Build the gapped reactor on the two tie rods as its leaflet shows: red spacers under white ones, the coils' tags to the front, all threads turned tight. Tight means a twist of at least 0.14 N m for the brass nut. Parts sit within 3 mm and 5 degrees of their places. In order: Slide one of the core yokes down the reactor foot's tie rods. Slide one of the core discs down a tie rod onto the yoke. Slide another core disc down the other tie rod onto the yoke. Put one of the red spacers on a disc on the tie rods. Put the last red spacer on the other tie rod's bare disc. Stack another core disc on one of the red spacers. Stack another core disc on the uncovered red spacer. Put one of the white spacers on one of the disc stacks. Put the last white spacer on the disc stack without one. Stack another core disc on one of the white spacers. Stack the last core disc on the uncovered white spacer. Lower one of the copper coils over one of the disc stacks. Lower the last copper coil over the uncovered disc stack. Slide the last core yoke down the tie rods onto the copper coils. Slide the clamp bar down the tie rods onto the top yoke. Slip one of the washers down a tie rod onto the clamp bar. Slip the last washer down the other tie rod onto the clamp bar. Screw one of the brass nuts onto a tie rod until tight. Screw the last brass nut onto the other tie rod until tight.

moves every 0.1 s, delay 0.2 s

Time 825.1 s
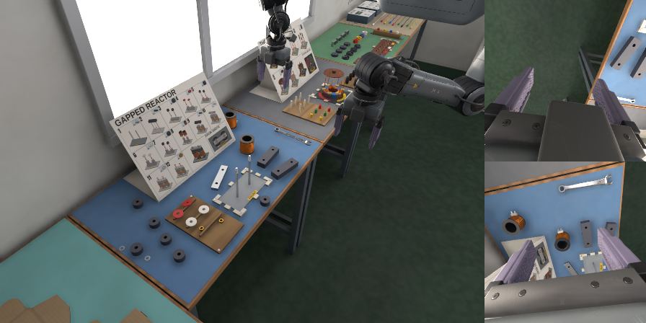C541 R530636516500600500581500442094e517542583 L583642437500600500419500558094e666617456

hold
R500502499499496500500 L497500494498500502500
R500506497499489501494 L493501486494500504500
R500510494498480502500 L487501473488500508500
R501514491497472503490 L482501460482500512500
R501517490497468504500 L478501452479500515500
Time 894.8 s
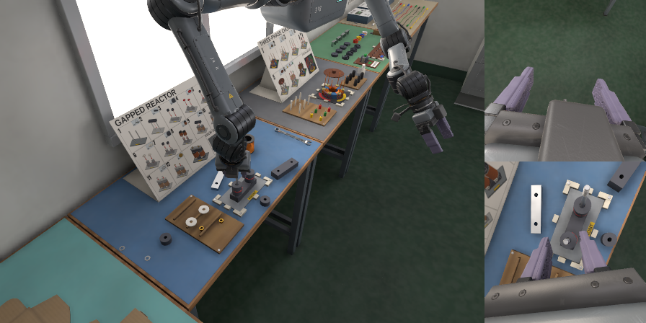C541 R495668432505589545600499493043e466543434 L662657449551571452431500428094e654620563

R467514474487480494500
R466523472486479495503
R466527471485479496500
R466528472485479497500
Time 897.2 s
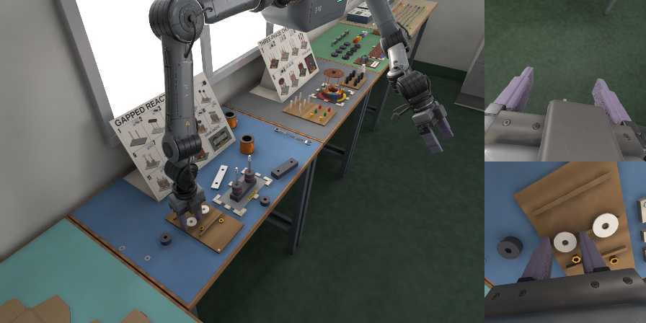C541 R461695405500600500577500564042e466555434 L662657449551571452431501428094e654620563

hold
hold
R500500500500500500497
hold
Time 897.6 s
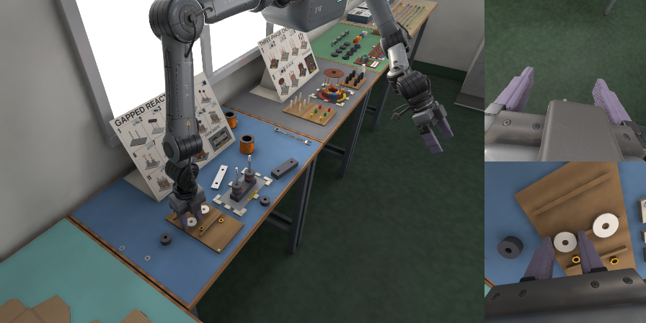C541 R461695405500600500577500564038e466555434 L662657449551571452431501428094e654620563

R500500500500500500497
hold
R500500500500500500497
hold
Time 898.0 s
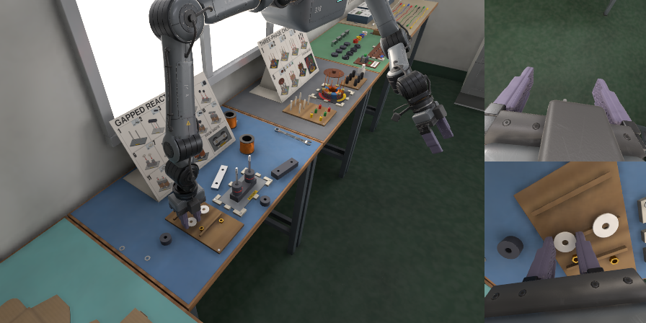C541 R461695405500600500577500564032e466555434 L662657449551571452431501428094e654620563

hold
R500498500
R500490500
R500479500
R499466500
R501456501
R506453506500500499500
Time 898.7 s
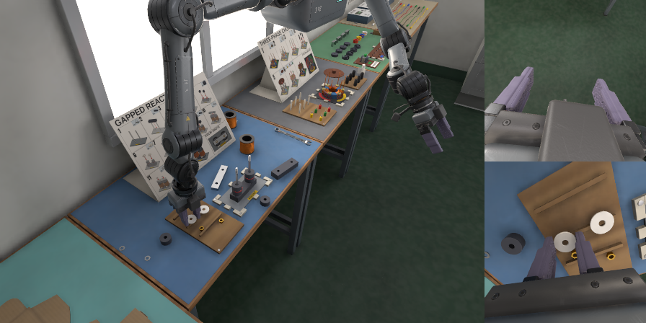C541 R461690405499600500577500564032e466550434 L662657449551571452431501428094e654620563

R513455512
R523464521
R531474529
R537486535
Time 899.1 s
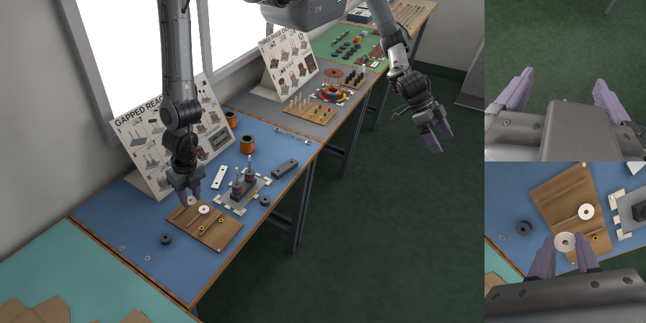C541 R464670407500600500577500564032e467530437 L662657449551571452431500428094e654620563

R539494538
R540497539
R540497538
R540497538
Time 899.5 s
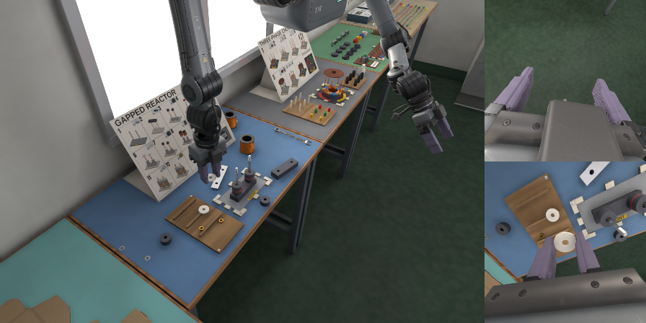C541 R479662422500600500577500564032e468520441 L662657449551571452431501428094e654620563

R540498538
R536498534
R529499528
R519504517
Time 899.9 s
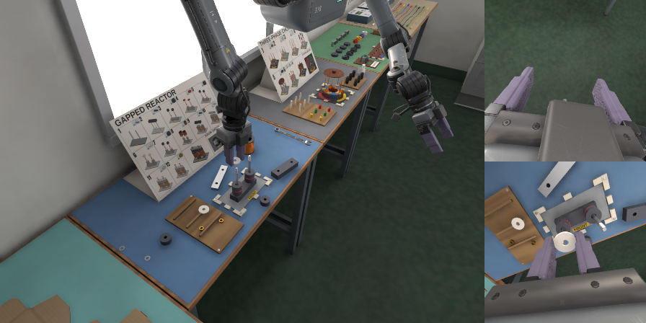C541 R497661439500600500577500564032e468521440 L662657449551571452431501428094e654620563

R509508508
R503506503
R500502501
hold
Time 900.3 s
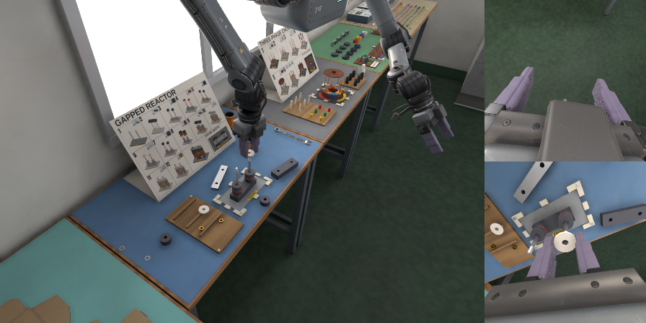C541 R506662447500600500577500564032e467528437 L662657449551571452431501428094e654620563

hold
R500503500
R500507500
R500510500
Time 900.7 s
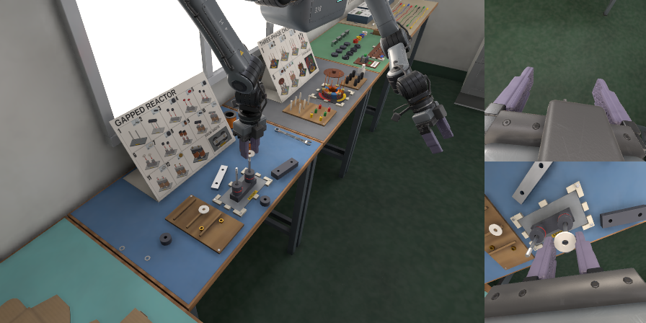C541 R507663447500600500577500564032e467529437 L662657449551571452431501428094e654620563

R500513500
R500519499
R500526499
R500528500
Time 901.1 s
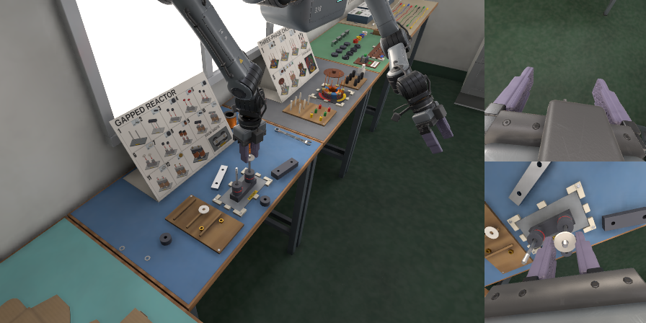C541 R507668447500600500577500564032e467533436 L662657449551571452431501428094e654620563

R500526501
R500518500
R500510500500500500511
R500505500
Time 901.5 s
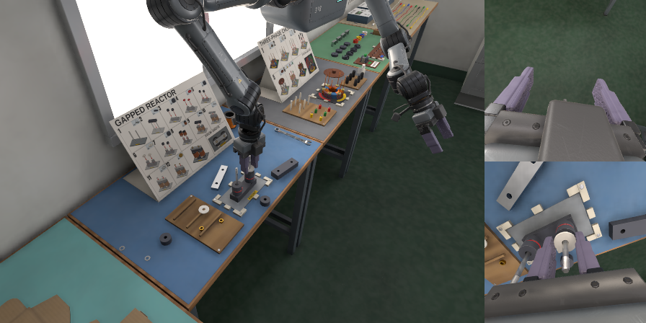C541 R507680447500600500577500564032e466545434 L662657449551571452431501428094e654620563

hold
hold
hold
hold
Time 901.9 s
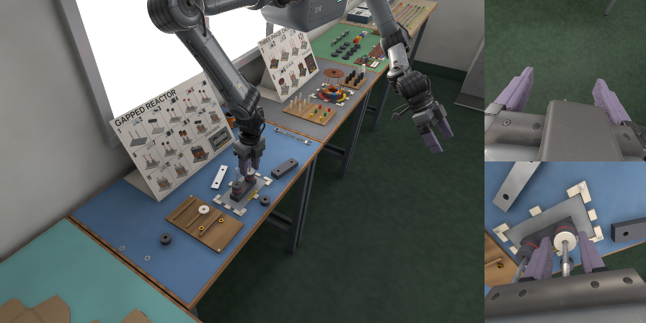C541 R507682447500600500577500564040e466548434 L662657449551571452431501428094e654620563

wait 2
R500492500
R500482500
R500470499
R498462498
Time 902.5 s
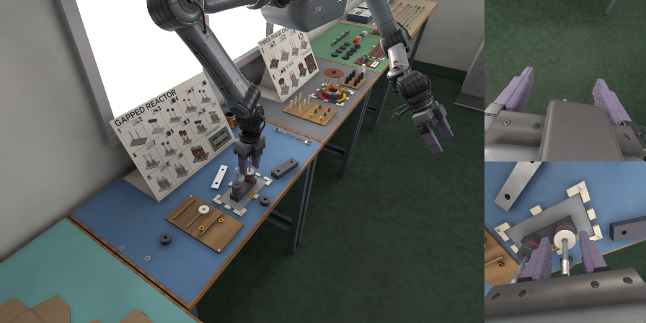C541 R507679448500600500577500564043e466547434 L662657449551571452431501428094e654620563

R493460494500499500500
R487464489500497500500
R478476482500495500500
R470490476500494500500
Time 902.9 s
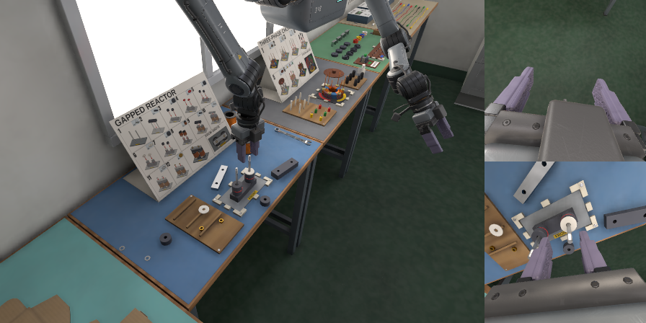C541 R505663445500600500576500565043e467530437 L662657449551571452431500428094e654620563

R465503471500493500500
R464512470500493500503
R464515470500493500500
R464516470500493500500
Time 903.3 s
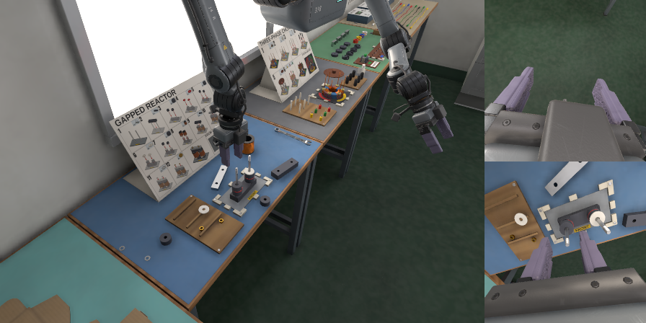C541 R491660434500600500570500572043e469518441 L662657449551571452431500428094e654620563

R465521471500493500500
R469527475500494501500
R478533481499495501500
R486537488499497500500
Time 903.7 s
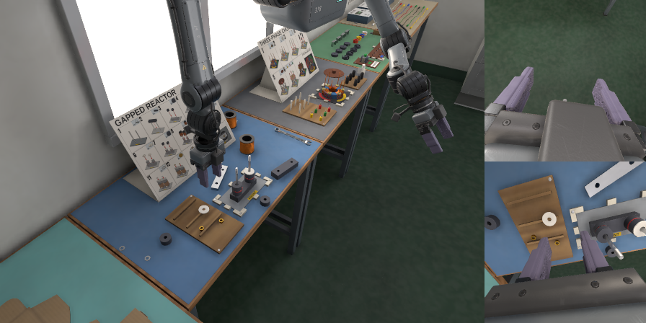C541 R475669421500600500561499579046e468524439 L662657449551571452431500428094e654620563

R493531495
R497520499
R499509499
hold
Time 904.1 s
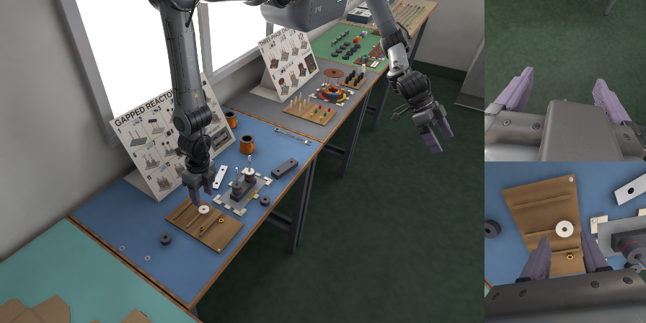C541 R470683417500600500558500581046e466539435 L662657449551571452431501428094e654620563

hold
hold
R500507500500500500497
R500514500500500500496
R501519501
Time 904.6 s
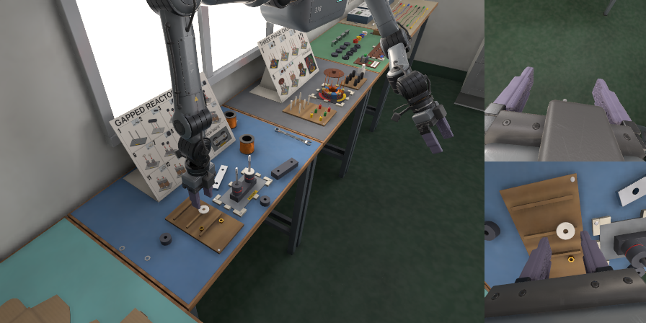C541 R469684417500600500559500581046e466541435 L662657449551571452431501428094e654620563

R500521500
R500516500
R500509500500499500497
R500504500
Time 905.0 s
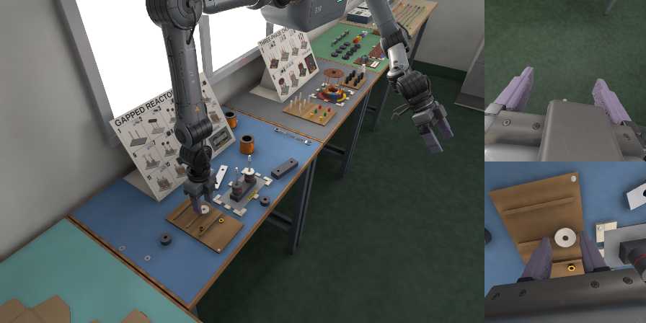C541 R469692417500600500559500581042e466549434 L662657449551571452431501428094e654620563

R500501500500500501497
hold
R500500500500500500497
hold
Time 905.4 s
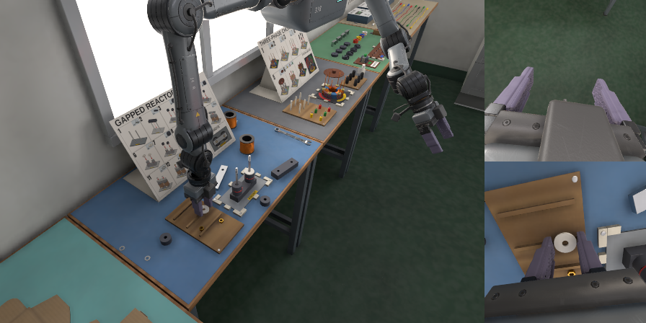C541 R469695417500600500558500582036e466551434 L662657449551571452431501428094e654620563

R499500500500500500497
hold
R500499500
R500492500
R501482499
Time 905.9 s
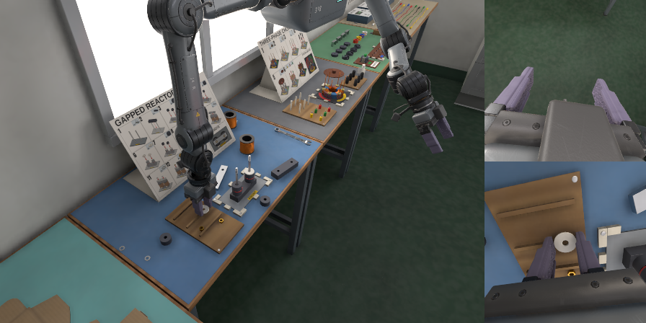C541 R469695417500600500558500582033e466551434 L662657449551571452431501428094e654620563

R502471500
R503463502500498500500
R509460506500495500500
R516460510500491500500
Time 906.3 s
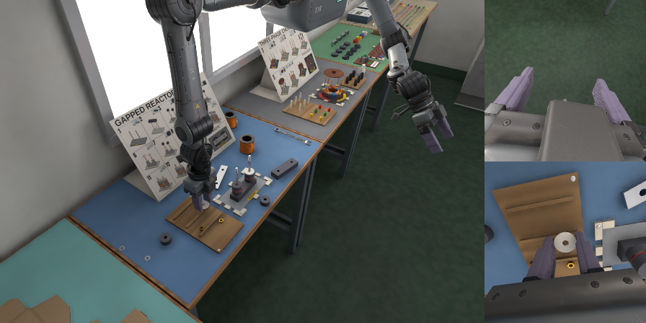C541 R470687417499600500558500581033e466543434 L662657449551571452431501428094e654620563

R524465514500486499500
R531472518501483499500
R535479522501480500500
R537483523500479500500
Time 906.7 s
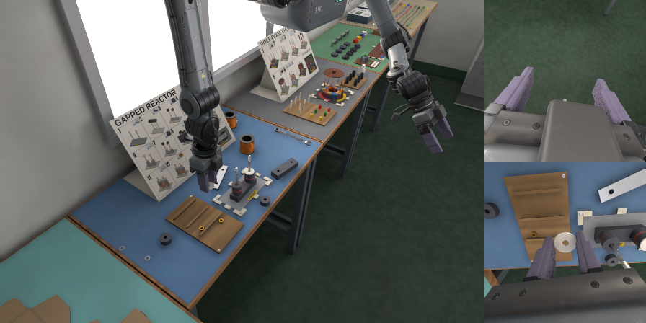C541 R477670421500600499546501589033e468526437 L662657449551571452431500428094e654620563

R532488520500482500500
R525493515501486500500
R515500509501491500500
R507506504
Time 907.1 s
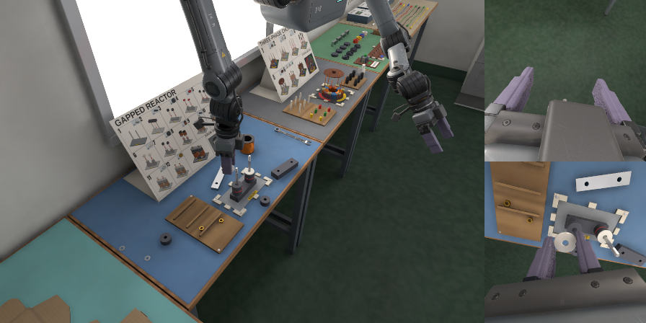C541 R492662430500600499518501598033e470520439 L662657449551571452431501428094e654620563

R502505502
hold
hold
R500504499
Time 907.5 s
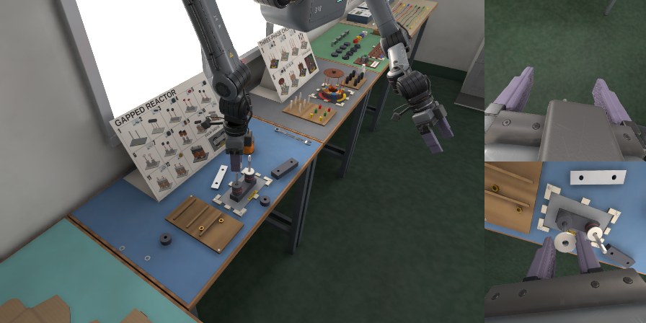C541 R496663433500600500510500600033e470522437 L662657449551571452431501428094e654620563

R500508499
R500510500
R500512500
R500519500499499500500
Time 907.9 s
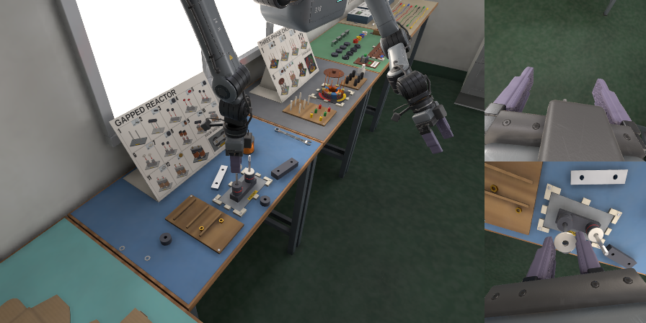C541 R496664433500600500510500599033e470524437 L662657449551571452431501428094e654620563

R500526500
R500528501500500500500
R500526500
R500519499
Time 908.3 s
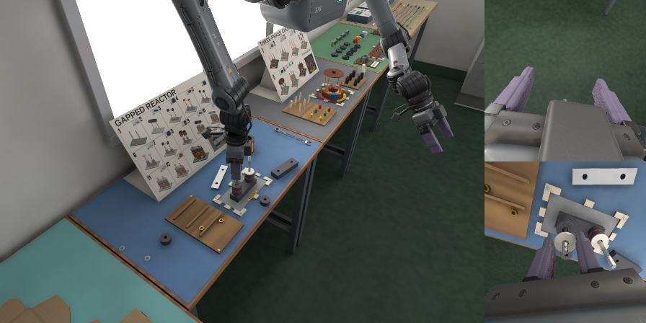C541 R496671433500600500509500600033e468533435 L662657449551571452431501428094e654620563

R500512499500500500510
R499505500
hold
R500500500
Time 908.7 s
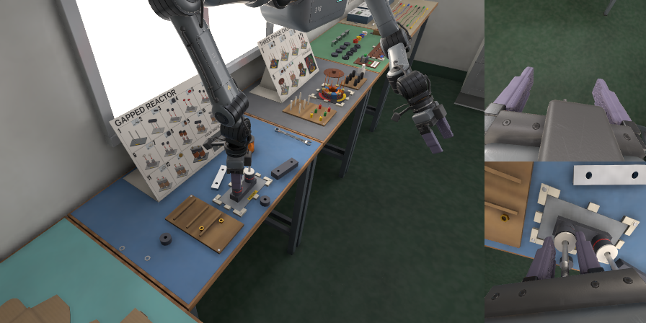C541 R496682433500600500510500600033e467542433 L662657449551571452431501428094e654620563

hold
hold
hold
R500491500
R500481500
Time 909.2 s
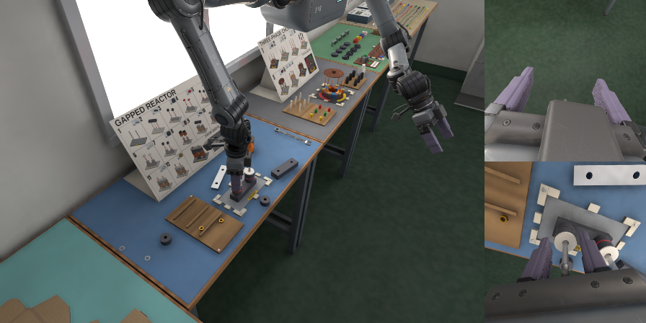C541 R496682433500600500510500600043e467542433 L662657449551571452431501428094e654620563

R499470499
R498462499
R494461495500499500500
R487466489500498500500
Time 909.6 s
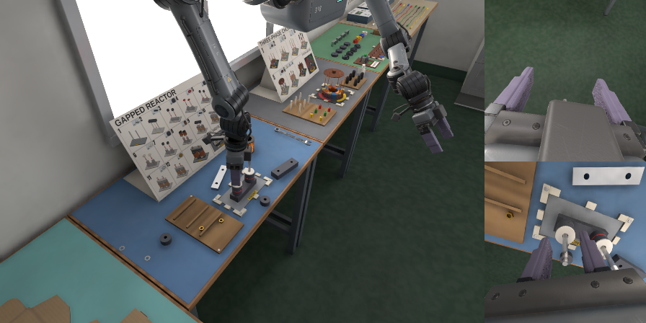C541 R496676433500600500510500600043e468534434 L662657449551571452431501428094e654620563

R478480482500497500500
R471495476501496500500
R466509472501495500500
R464517471500495500500
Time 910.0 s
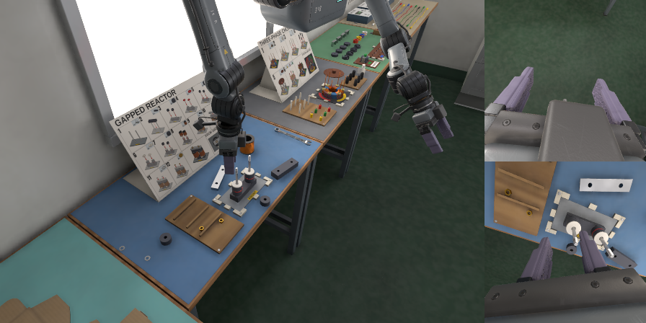C541 R490660428500600499507501600043e471518439 L662657449551571452431500428094e654620563

R464520472500495500500
R465521472500495500503
R465521471499495500500
R464521471499495500500
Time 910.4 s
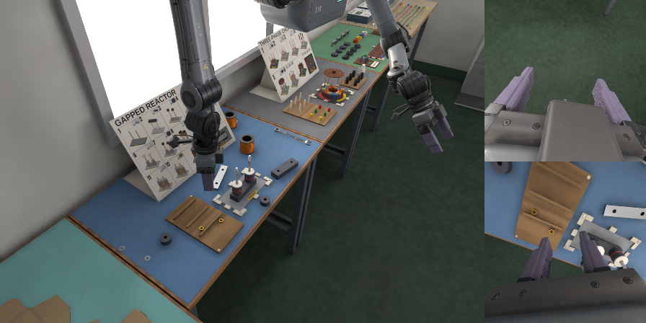C541 R474666416500600501499499600043e470524437 L662657449551571452431500428094e654620563

R464521472500495500500
R465521472500495500500
R467520473499495500500
R469518475499496501500
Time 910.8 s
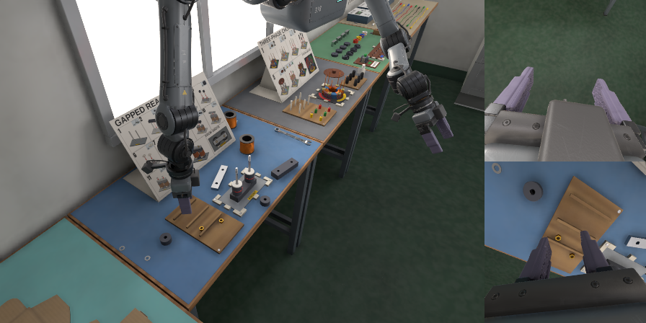C541 R458676403500600501491500600046e468537434 L662657449551571452431500428094e654620563

R477513481499497501500
R486509488500498500500
R493504494
R498501498
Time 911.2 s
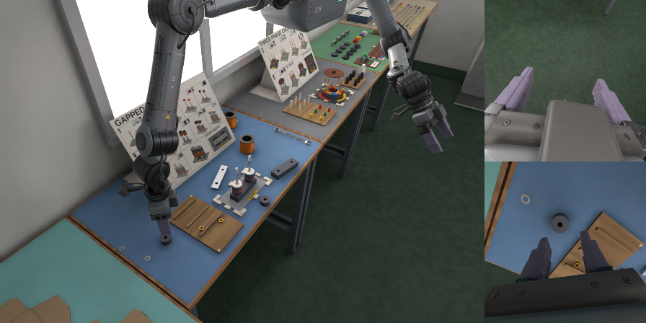C541 R445683392500600500485500599046e466551433 L662657449551571452431500428094e654620563

R499500499499500501500
R500500500
hold
R500501500
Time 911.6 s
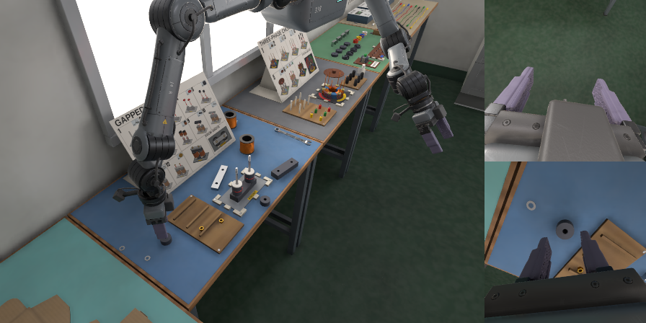C541 R443685391500600500484500599046e466554434 L662657449551571452431500428094e654620563

R500507499
R500515499
R501522501
R501525501
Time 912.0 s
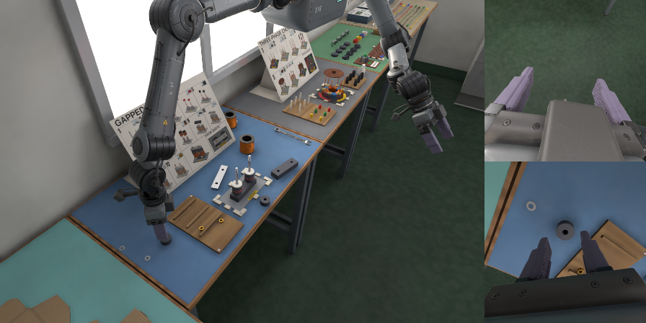C541 R443685391500600500484500599046e466555434 L662657449551571452431500428094e654620563

R500520500
R500511499
R499504499
hold
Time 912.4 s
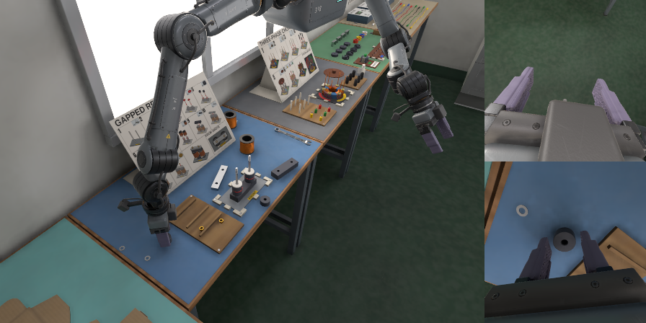C541 R443696391500600500484500599046e467565435 L662657449551571452431501428094e654620563

hold
R500500500500500500481
R500500500
hold
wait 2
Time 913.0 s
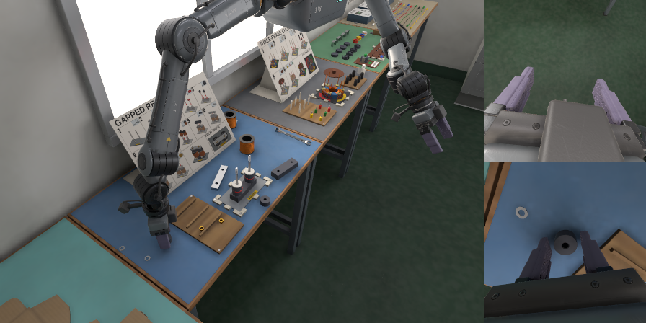C541 R443697391500600500484500599046e467567435 L662657449551571452431501428094e654620563

hold
R500498500
R500490500
R500479500
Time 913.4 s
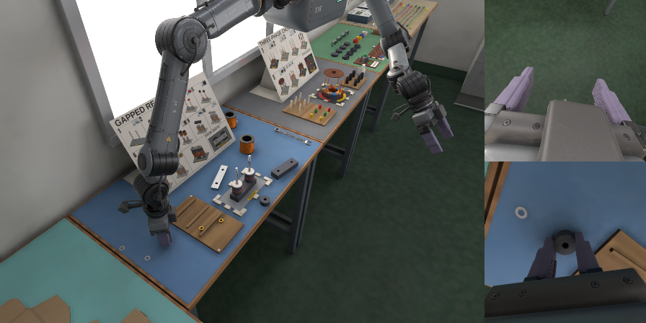C541 R443697391500600500484500599031e467567435 L662657449551571452431501428094e654620563

R500466499
R501457500
R505453505501498500500
R512455512501495499500
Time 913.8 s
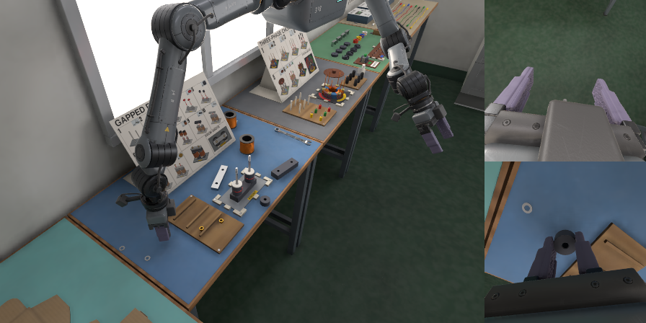C541 R443690391500600499484500599031e466556434 L662657449551571452431501428094e654620563

R522462520500492499500
R530472527500489500500
R536482533501487500500
R539491536501486499500
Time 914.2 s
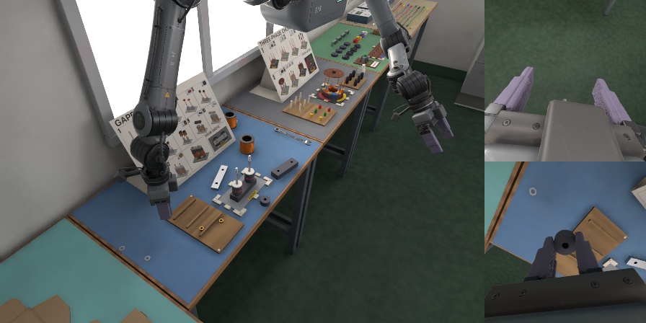C541 R447670394500600499479501598031e469534434 L662657449551571452431500428094e654620563

R540495537501486499500
R541495537501486500500
R541495536500485500500
R540495537500485500500
